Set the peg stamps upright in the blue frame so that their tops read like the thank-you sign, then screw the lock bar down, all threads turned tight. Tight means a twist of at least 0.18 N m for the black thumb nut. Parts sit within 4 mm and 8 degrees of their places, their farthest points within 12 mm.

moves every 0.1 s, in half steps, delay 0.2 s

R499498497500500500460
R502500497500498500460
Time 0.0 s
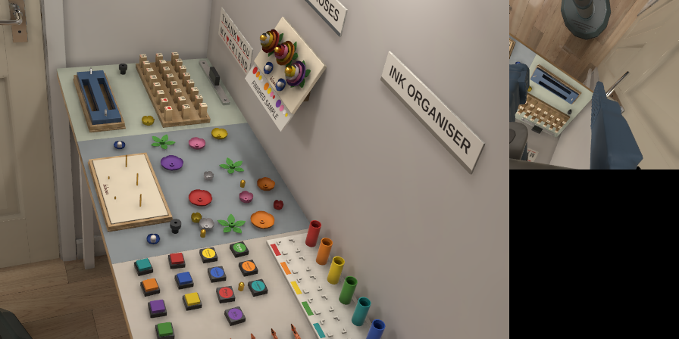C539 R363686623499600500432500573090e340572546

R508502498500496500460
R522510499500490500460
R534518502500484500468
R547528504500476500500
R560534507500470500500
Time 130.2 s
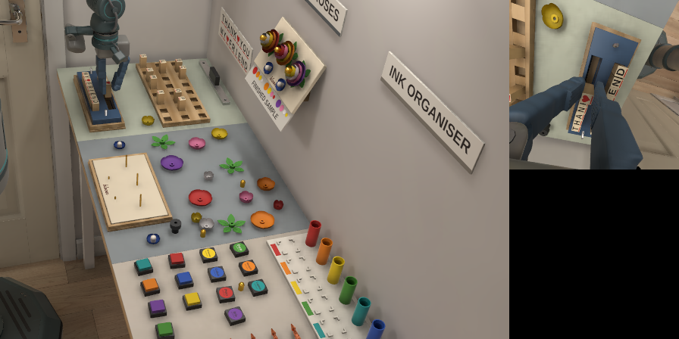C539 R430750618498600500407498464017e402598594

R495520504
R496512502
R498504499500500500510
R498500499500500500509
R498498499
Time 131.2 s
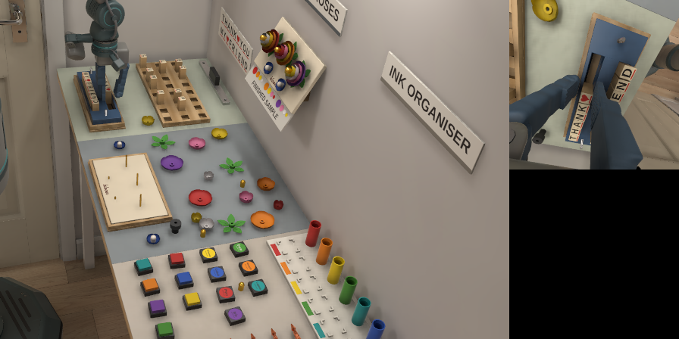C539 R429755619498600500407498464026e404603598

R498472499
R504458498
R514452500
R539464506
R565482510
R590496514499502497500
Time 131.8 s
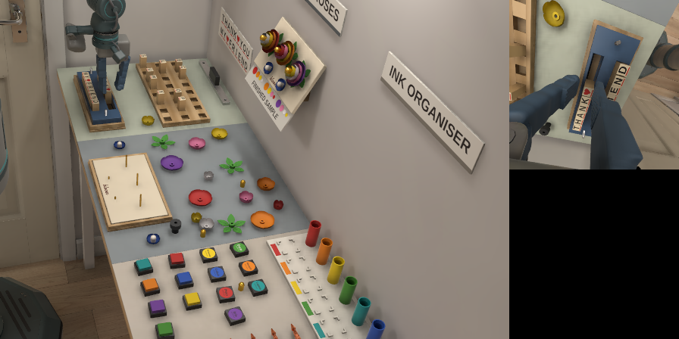C539 R431748619498600500407498464026e401598594

R605498517
R606498515
R597500514501500498500
R572506510
R545512507
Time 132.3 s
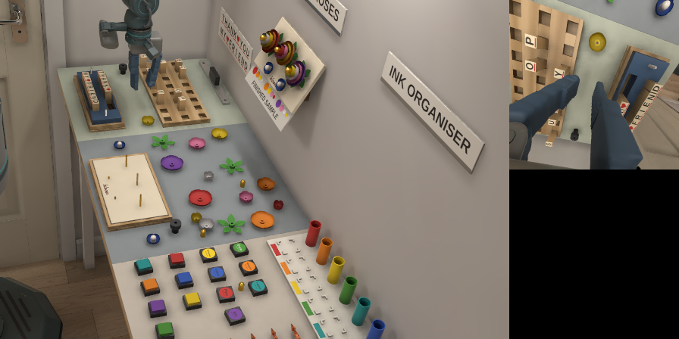C539 R454746623499600500407499464026e409604592

R521512504
R506508502
hold
R496500500501500498500
hold
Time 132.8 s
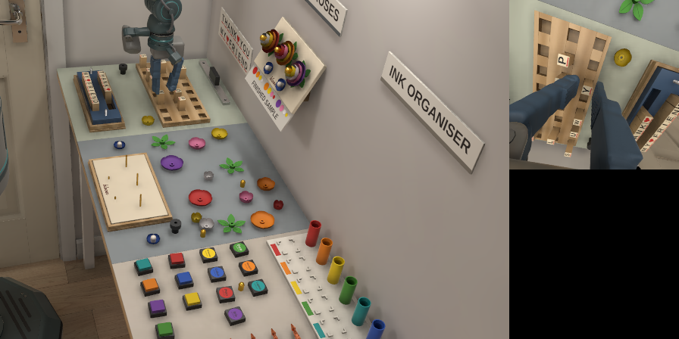C539 R465749625499600500407499464026e415610593

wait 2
R498498499
hold
R500502500
R500508500
R500518500
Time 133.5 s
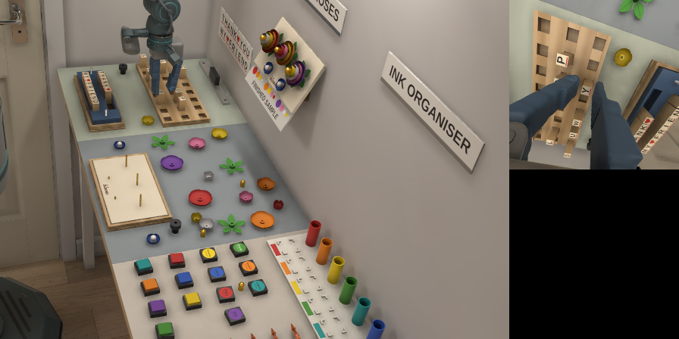C539 R465749625500600500407500464026e415610593

R498524499
R498524499
R500520500
R500510500
R498504499
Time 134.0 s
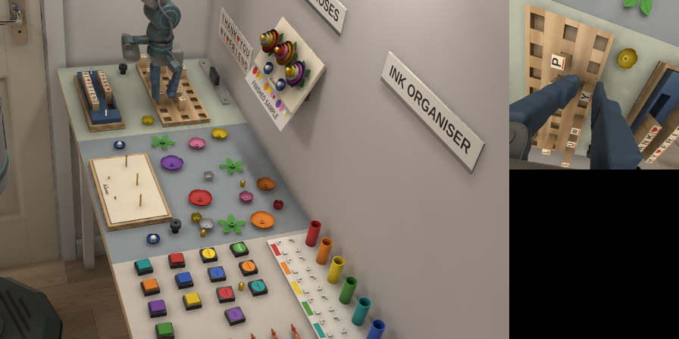C539 R465755625499600500407500464026e417614594

hold
R498498499500502500474
hold
hold
hold
hold
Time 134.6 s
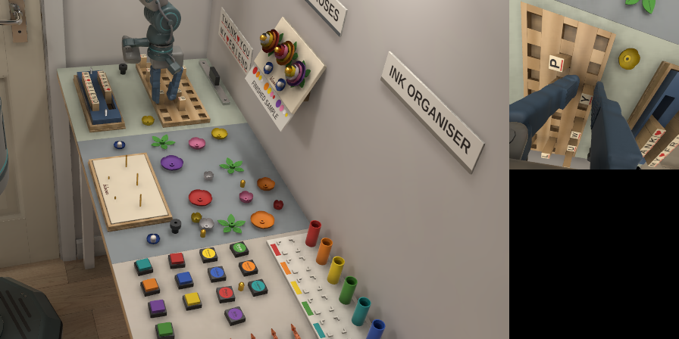C539 R466756625499600500406500465026e418615595

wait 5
R497498501
hold
hold
hold
R498486499
R498470499
R498446499
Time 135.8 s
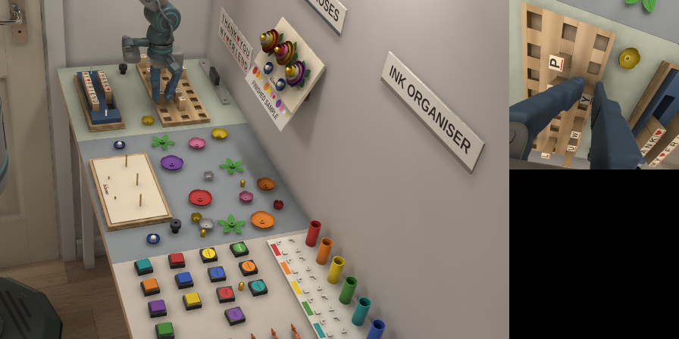C539 R465756625499600500406500465017e418615595

R495430497
R483434494
R465452485
R439474476
R416490468499498502500
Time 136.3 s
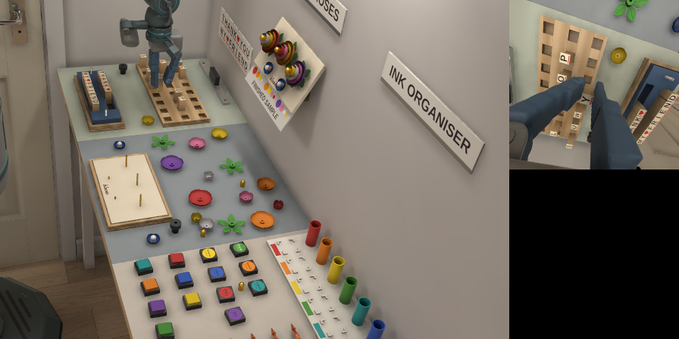C539 R463742624500600501406500465017e413606591

R397500461
R394502459499498502500
R406506465
R426512475
R453524489500500504500
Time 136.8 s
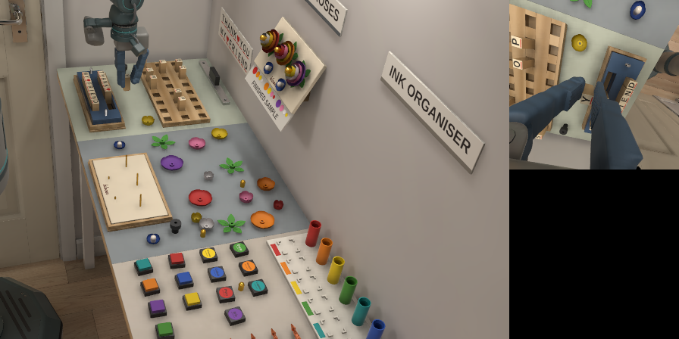C539 R440741615500600500407500464017e402596588

R474532500
R489526502
R496514500
R498502499
R498500499
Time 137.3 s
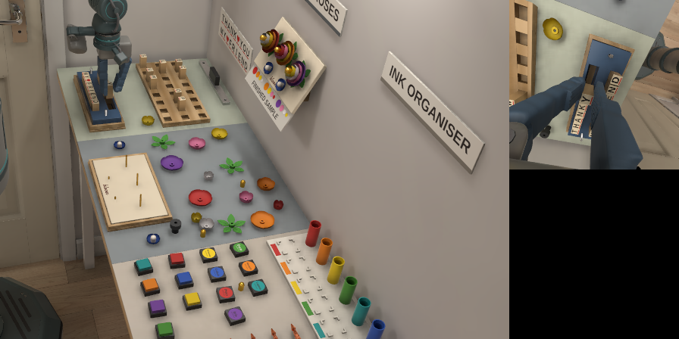C539 R432748614498600500407498464017e402597591

hold
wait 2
R499504497
R499512497
R500520500
R498522503
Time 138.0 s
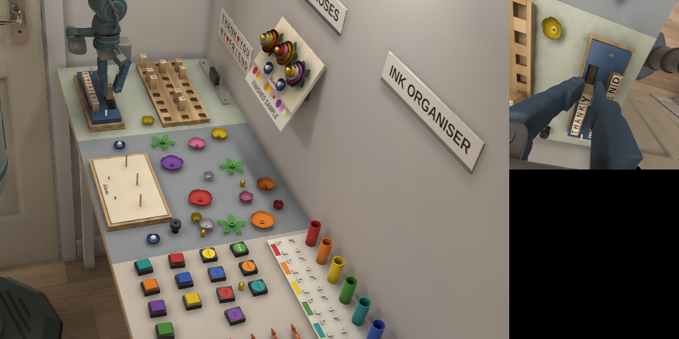C539 R432748614498600500407498464017e402597591

R497522505
R495520504
R497512501501498498500
R498504499500498500510
R498500499500500500509
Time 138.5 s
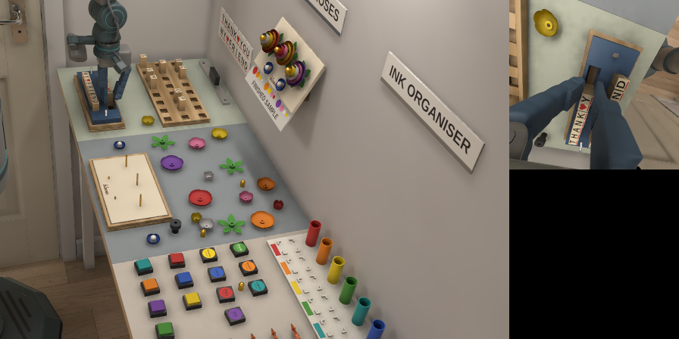C539 R432754615498600500407498464017e405602595

hold
R497498498
hold
hold
hold
